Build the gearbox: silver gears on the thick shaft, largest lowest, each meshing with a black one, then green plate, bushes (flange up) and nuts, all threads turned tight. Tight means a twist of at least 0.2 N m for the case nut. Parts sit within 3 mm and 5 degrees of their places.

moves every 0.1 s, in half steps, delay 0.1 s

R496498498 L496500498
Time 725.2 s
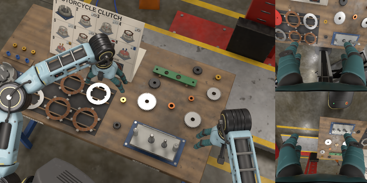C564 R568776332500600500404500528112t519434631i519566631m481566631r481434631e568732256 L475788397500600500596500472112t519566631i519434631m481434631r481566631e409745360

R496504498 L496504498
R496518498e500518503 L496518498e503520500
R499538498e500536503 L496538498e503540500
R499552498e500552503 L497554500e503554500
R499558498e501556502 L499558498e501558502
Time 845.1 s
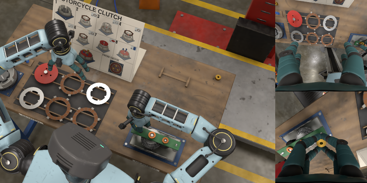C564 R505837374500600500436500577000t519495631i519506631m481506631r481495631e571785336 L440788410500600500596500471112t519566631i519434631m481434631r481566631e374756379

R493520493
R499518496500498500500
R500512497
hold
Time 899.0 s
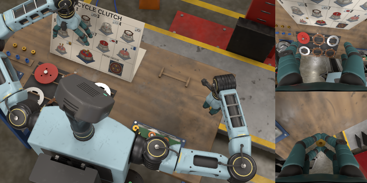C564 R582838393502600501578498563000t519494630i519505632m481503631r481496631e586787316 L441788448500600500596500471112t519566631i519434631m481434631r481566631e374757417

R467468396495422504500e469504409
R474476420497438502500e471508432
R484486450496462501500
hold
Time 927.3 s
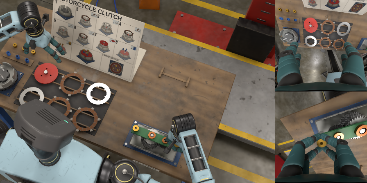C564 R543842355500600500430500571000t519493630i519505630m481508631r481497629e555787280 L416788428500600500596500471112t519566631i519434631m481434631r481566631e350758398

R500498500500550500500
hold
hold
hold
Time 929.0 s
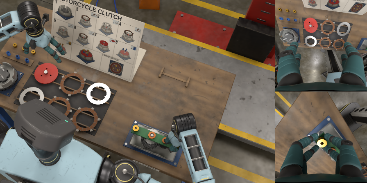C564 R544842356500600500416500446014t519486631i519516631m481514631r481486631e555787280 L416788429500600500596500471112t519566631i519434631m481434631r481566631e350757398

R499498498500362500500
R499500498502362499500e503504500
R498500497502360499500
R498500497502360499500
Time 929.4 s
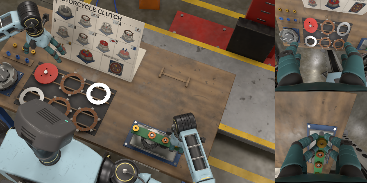C564 R544842356500600500473499404013t519486631i519515631m481514631r481486631e555787280 L416788429500600500596500471112t519566631i519434631m481434631r481566631e350757398

R499500498500360500500
R499500498500360500500
R499500498500360500500e503502500
R499500498500360500500
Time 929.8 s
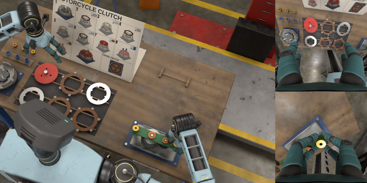C564 R544842356500600500561500421013t519486631i519515631m481515631r481485631e555787280 L416788429500600500596500471112t519566631i519434631m481434631r481566631e350757398

R499500498500362500500
R499500498500360500500
R499500498502360499500e503504500
R499500498502360499500
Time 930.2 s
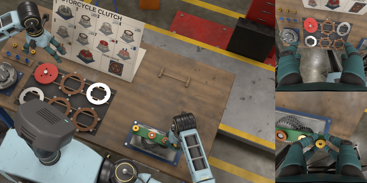C564 R544842356500600500600500492013t519486631i519515631m481514631r481485631e555787280 L416788429500600500596500471112t519566631i519434631m481434631r481566631e350757398

R499500498500360500500t500505500i500495500m500495500r500505500
R499500498500362500500
R499498498500360500500t500505500m500495500r500501500
R500498500500360500500t500505500i500495500m500495500e504504502
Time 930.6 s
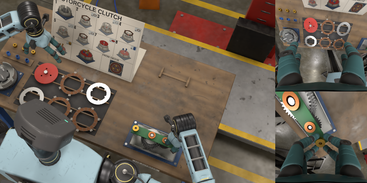C564 R544842356500600500573500568006t519490631i519512631m481512631r481486632e555787280 L416788429500600500596500471112t519566631i519434631m481434631r481566631e350757398

R500500500500368500500t500499500i500499500m500495500
R500500500500408500500i500501500m500495500
Rt499503499i500495498m500495498r500508497
Rt499508498i500490496m500492496r500512496
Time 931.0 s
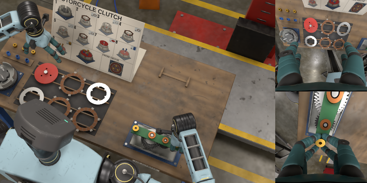C564 R543842356500600500507500600002t519491631i519510631m481506631r481486632e555788280 L416788429500600500596500471112t519566631i519434631m481434631r481566631e350758398

R500500497502508499500t499510496i500486494m500490494r500515494
R502498499502548499500
R502498499500592500500t500508496i500488495m500491495
R502498499500624500500
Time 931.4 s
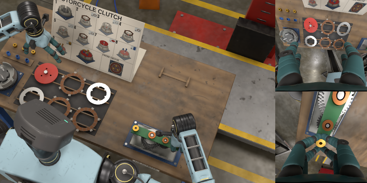C564 R543842356500600500503500600000t519494631i519507630m481504630r481492630e555787280 L416788428500600500596500471112t519566631i519434631m481434631r481566631e350758398

R502498499500638500500e502504503
R502498499500642500500
R499500498500642500500
R499500498500642500500
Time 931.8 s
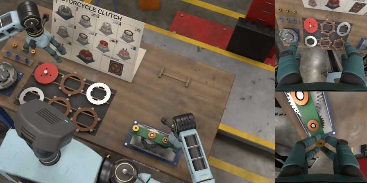C564 R544842356500600500574500567000t519496630i519504629m481504630r481492630e555788280 L416788429500600500596500471112t519566631i519434631m481434631r481566631e350758398

R499500498500640500500
R497498500500640500500i500491495e501504502 Le500500503
R497498500500640500500
R497498500502640499500m500490495
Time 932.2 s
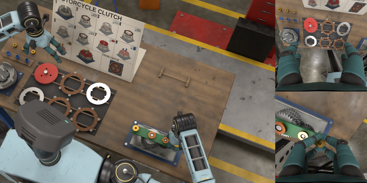C564 R544842355500600500599500490000t519495630i519505630m481504630r481492630e555787280 L416788428500600500596500471112t519566631i519434631m481434631r481566631e350758398

R498500501502640499500
R498500501502640499500
R500500503500640500500e504502502
R501498502500640500500
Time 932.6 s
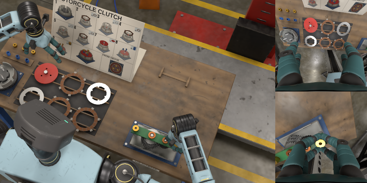C564 R543842355500600500560500420000t519495630i519506630m481502629r481495629e555787280 L416788428500600500596500471112t519566631i519434631m481434631r481566631e350758398

R501498502500640500500
R501498502500640500500
R503498500500640500500e503502500
R503500500500640500500
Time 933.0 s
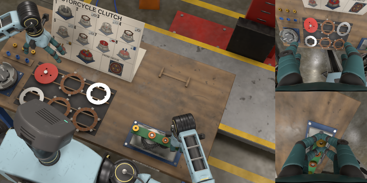C564 R543842355500600500492500400000t519495630i519506630m481504630r481496628e555787280 L415788429500600500596500471112t519566631i519434631m481434631r481566631e350758398

R502500499500640500500
R502500499500640500500
R502500499500640500500e503502500
R500500500500640500500
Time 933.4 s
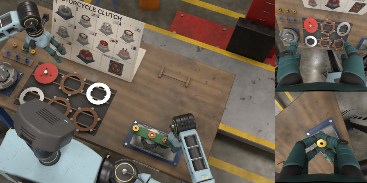C564 R543842356500600500421500439000t519495630i519506630m481506630r481495629e555787280 L416788429500600500596500471112t519566631i519434631m481434631r481566631e350758398

R500498500500638500500
R497500500500638500500
R498500501500640500500e504504502
R498500501500640500500
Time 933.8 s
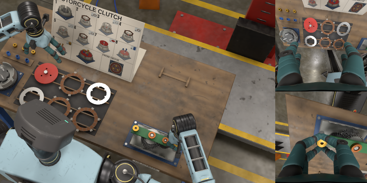C564 R544842355500600500404500527000t519496630i519504629m481506630r481494629e555787280 L416788428500600500596500471112t519566631i519434631m481434631r481566631e350758398

R500500503500632500500
R501500502500594500500
R501500502500550500500
hold
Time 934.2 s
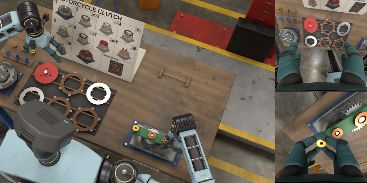C564 R543842355500600500443500582000t519494630i519503629m481506630r481494629e555787280 L416788428500600500596500471112t519566631i519434631m481434631r481566631e350758398

hold
hold
hold
R503500500500492500500t499504498i500498499m500493496r500504498
R503500500500464500500t499497500i500506502m500502499r500497501
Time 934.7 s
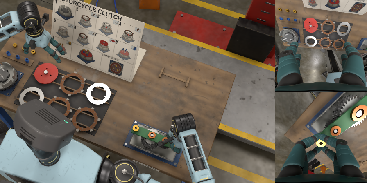C564 R543842355500600500455500589000t519494630i519502628m481506630r481494629e555787280 L415788429500600500596500471112t519566631i519434631m481434631r481566631e350758398

R503500500500434500500t500492501i500512503m500508501r500492502
R503498500502410499500t500490501i500513503m500508501r500492502
R501500502502398499500t500491501i500513503e503504500
R500500500500394500500t500494501i500510502
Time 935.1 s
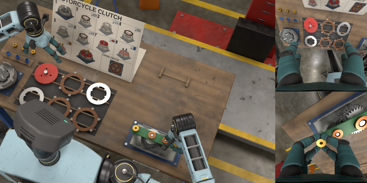C564 R544842356500600500431500572005t519489631i519510630m481511631r481489630e555787280 L415788429500600500596500471112t519566631i519434631m481434631r481566631e350758398

R499500498500400500500t500490501i500512501m500507500r500493501
R499500498500430500500t500489500i500516500m500510500r500490500
R498500501502462499500t500493499i500515499r500491500
R500500507t500498499i500512499
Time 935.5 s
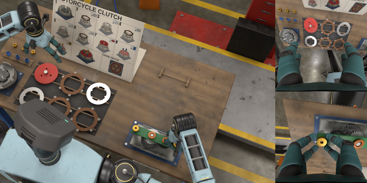C564 R544842356500600500404500528023t519480632i519519631m481516631r481484631e555787280 L416788429500600500596500471112t519566631i519434631m481434631r481566631e350758398

R502500513t500501500m500503500
R503498518i500496500m500502500
R502498520i500493500m500502500
R502498516i500492501m500501500
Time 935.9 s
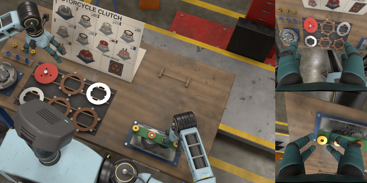C564 R544842358500600501402500518039t519476631i519532630m481523631r481477631e556787282 L416788429500600500596500471112t519566631i519434631m481434631r481566631e350758398

R500500510
hold
hold
Ri500499500
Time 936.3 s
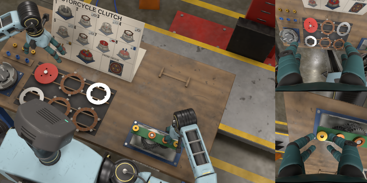C564 R545842360500600500402500518032t519476631i519524631m481524631r481476631e557787284 L416788429500600500596500471112t519566631i519434631m481434631r481566631e350758398

R500500500t500505500i500494500m500495500r500505500
hold
Rt500505500m500495500
R499500498t500505500i500499500m500495500r500505500
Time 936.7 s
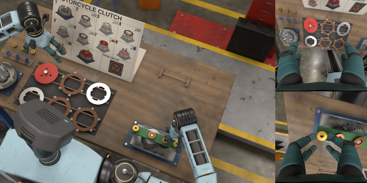C564 R545842360500600500402500518025t519480631i519522631m481520631r481480631e557787285 L416788429500600500596500471112t519566631i519434631m481434631r481566631e350758398

Rt500505500m500495500r500505500
Rt500501500m500495500
Rm500495500r500505500
Rm500495500r500505500
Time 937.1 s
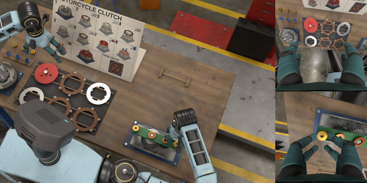C564 R545842360500600501402500518023t519483631i519522632m481515631r481485631e557787285 L416788429500600500596500471112t519566631i519434631m481434631r481566631e350758398

Rm500495500
Rm500495500r500505500
Rm500495500r500505500
Rm500495500
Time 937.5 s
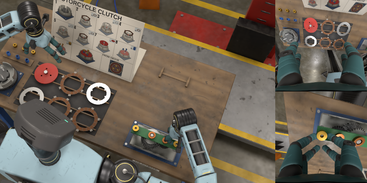C564 R545842360500600501402500518023t519482631i519522631m481510631r481490631e557787285 L416788429500600500596500471112t519566631i519434631m481434631r481566631e350758398

Rm500495500r500505500
Rt500507498i500490497m500492496r500508496
Rt500519491i500471487m500475484r500525484
Rt500530483i500456472m500462468r500538468
R500500497500508500500t500531480i500454467m500460463r500540463
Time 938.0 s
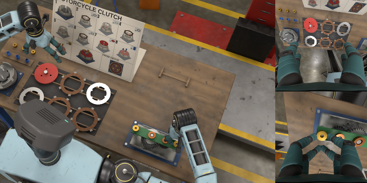C564 R545842360500600501402500518019t519485630i519520631m481505630r481495630e557787285 L416788429500600500596500471112t519566631i519434631m481434631r481566631e350758398

R503498498500522500500t500530481r500539464
R503498498500536500500t500530482
R505498496500544500500m500461464
R505498496500546500500
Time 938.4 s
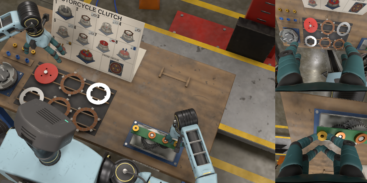C564 R545842360500600500405499531018t519486630i519520631m481504630r481495630e557787284 L416788429500600500596500471112t519566631i519434631m481434631r481566631e350758398

R505498496500546500500
R503498493500544500500
R501498492500544500500
R500498490500544500500
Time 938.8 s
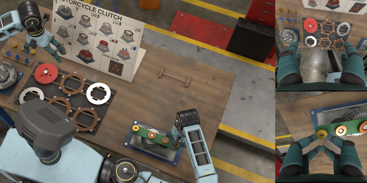C564 R547842360499600501416499555016t518486630i519518630m481504630r481495630e557787284 L416788429500600500596500471112t519566631i519434631m481434631r481566631e350758398

R500498490500546500500e500504497
R500498490500546500500e499506496
R499498491500546500500e499506498
R495498489498536501500i500458470
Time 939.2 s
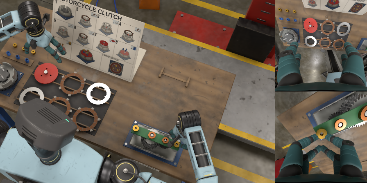C564 R549842360500600501434499575011t518488629i519515629m481504630r481495630e556787282 L416788429500600500596500471112t519566631i519434631m481434631r481566631e350758398

R489496488
R486496488498508501500
Rt501519488i500467475m500460463r500540464
Rm500459463
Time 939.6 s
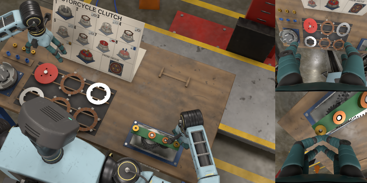C564 R550843360500600501444499583000t517498624i519506626m481504630r481495630e556788282 L417789430500600500596500471112t519566631i519434631m481434631r481566631e349758398

Rt501492506i500505504m500500501r500501501
Rt502493506i500508504
R479496485t502495505r500501501
Rt501489503i500506502m500510500r500490500
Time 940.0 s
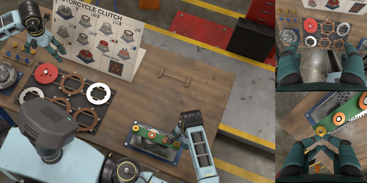C564 R550842360500600501445499583002t516493629i519511630m481506631r481494631e556788282 L416788429500600500596500471112t519566631i519434631m481434631r481566631e349758398

Rt502482501i500511500m500517500r500483500
Rt502483499i500510499
Rt502487498
Rt501498499i500502499
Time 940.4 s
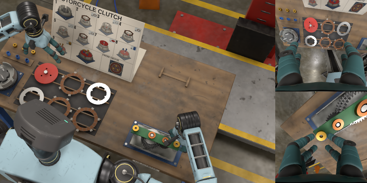C564 R547842358500600501444499583031t518476632i519523632m481519632r481481632e556788282 L415788428500600500596500471112t519566631i519434631m481434631r481566631e349758398

Rt501504500i500499500
Ri500497500
hold
Rt500501500
